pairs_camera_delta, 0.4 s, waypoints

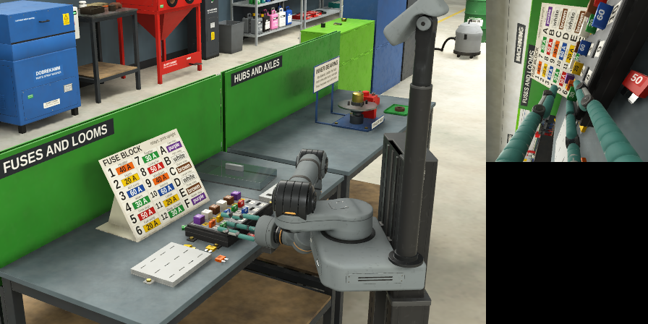R -59 203 2292, -86 -13 49, 46 22 86, 40. Base. Camera 1875, 0 -94 -35

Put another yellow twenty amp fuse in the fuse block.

position x=+0 y=-9 z=-3 rotation rx=-0.1 ry=+0.0 rz=-0.2 grip=-1
